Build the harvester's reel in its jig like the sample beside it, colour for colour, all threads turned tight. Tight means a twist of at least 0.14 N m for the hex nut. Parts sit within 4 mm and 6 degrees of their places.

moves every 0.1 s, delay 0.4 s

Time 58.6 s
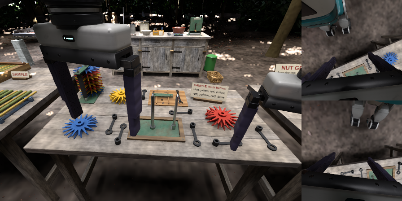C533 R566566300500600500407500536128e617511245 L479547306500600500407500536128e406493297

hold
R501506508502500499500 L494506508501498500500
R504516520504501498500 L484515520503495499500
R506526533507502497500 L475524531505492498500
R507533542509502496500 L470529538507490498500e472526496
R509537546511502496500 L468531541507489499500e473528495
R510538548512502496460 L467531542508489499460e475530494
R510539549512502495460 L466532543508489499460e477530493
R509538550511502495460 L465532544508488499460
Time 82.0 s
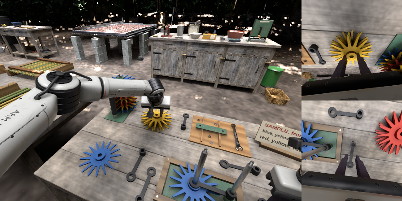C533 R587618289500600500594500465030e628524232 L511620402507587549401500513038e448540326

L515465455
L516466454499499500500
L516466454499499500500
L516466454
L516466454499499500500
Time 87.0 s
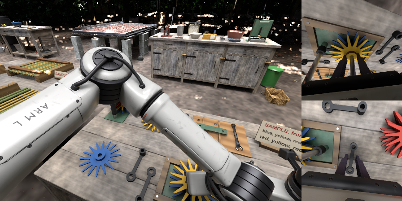C533 R587630289500600500594500465030e628529235 L540618315498587550400500497038e482525314

hold
L500498500
L500488498
R500498500 L501476494
R499486500 L501466484
R498472500500501500500e500486494 L501459473
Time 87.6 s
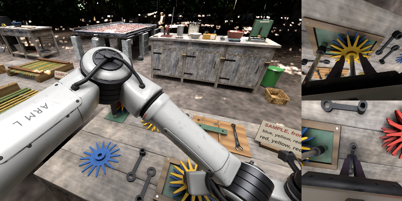C533 R587631289500600500594500465013e628530235 L540618315498587550400500497056e482525314

R495458499499505500500e499479493 L498453470
R489449497499510500500e498476492 L495450474500500501474
R479446495500518500500e495475495 L487449487
R471448493499526500500e490472502 L479452502
R465451493499532500500e487471507 L468465517
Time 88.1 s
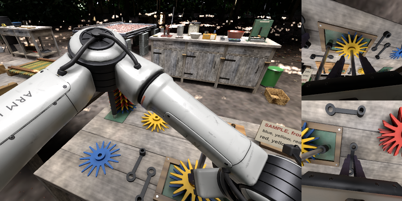C533 R586622289500600501593500464013e628527234 L540601306499587550400501497056e482517312

R462453494499536500500e483470510 L459481527
R463453499499538500500e479468512 L456502530
R466453508500540500500e475467513 L457519530
R474460523500541501500e472471517 L459528529
R482469535500540501500 L459531528
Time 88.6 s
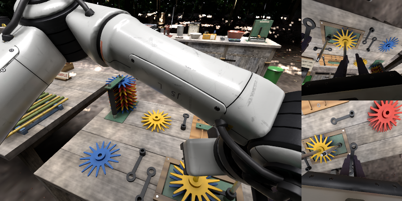C533 R572594286500600501568500427013e624512233 L529577306499587550400500497030e471504312

R487482539500537500500 L460531528e455517506
R489493536500533500500 L461531527
R492499528501526500500 L464528524
R495501520501518500500 L469524521
R497501510501510500500 L476518517
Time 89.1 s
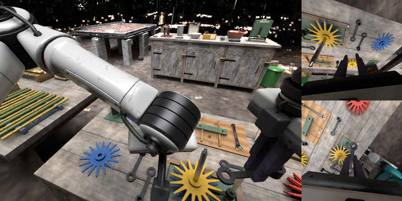C533 R557573297500600500499500400013e610496241 L505589322498587550400500497030e444510320

L482514512
L490508506
L496502502
hold
hold
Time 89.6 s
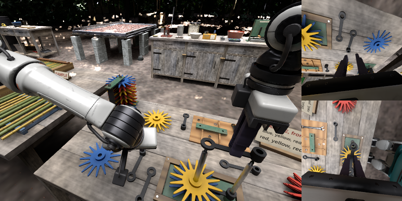C533 R554572308500600500464500407013e600494250 L490601333498587550400500497030e422520320

R500504500
R499508500500499500500 L501500500
R499511500
R500511500
R500511500
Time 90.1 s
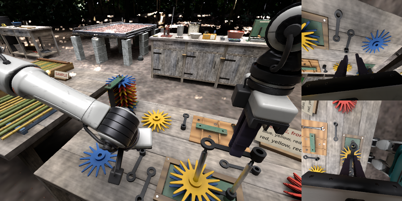C533 R554572308500600500464501407013e600494250 L487603335498587550400500497030e419521319

R500510500
R500510500
R500512500
R500518500
R500524500
